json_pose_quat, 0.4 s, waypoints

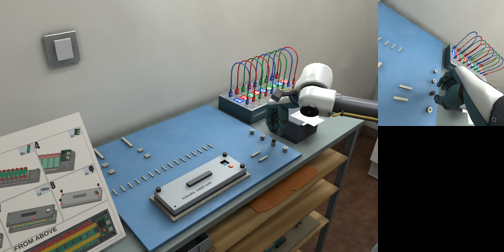R 427 -524 79, 0 0 -100, 81 -58 0, 19, tips 15 30 125, 21 64 125, 4 64 125, -13 65 122, -28 67 109. Base. Camera 220 334 595, 45 -73 -51, -86 -51 -1
{"arm": {"position": [0.427, -0.524, 0.079], "rotation": [0.000, -0.890, -0.457, 0.001], "gripper": 0.019, "thumb": [0.015, 0.030, 0.125], "index": [0.021, 0.064, 0.125], "middle": [0.004, 0.064, 0.125], "ring": [-0.013, 0.065, 0.122], "little": [-0.028, 0.067, 0.109]}, "base": [0.000, 0.000, 0.000]}

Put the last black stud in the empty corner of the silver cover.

{"arm": {"position": [0.431, -0.523, 0.042], "rotation": [0.001, -0.887, -0.461, 0.000], "gripper": 0.021, "index": [0.021, 0.065, 0.125], "middle": [0.004, 0.065, 0.126], "ring": [-0.013, 0.064, 0.122], "little": [-0.027, 0.067, 0.109]}}
